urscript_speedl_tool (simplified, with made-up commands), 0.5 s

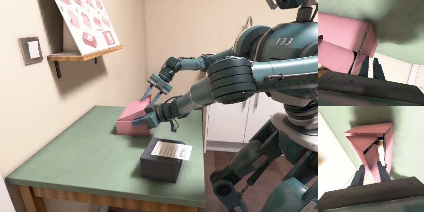R -60 330 887, -60 73 -32, 79 61 -8, 36. L -100 362 739, -81 43 40, -38 14 -91, 13. Base. Camera 1217, -1 37 93, 100 2 0

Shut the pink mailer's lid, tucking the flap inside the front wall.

right: speedl(in_tool([0.000, 0.033, -0.001, -0.82, 0.01, 0.34]), a=5)
right: rq_move(97)
left: speedl(in_tool([-0.003, 0.002, -0.012, 0.00, 0.00, 0.00]), a=5)
left: rq_move(225)
set_base([0.000, 0.000, 0.000])
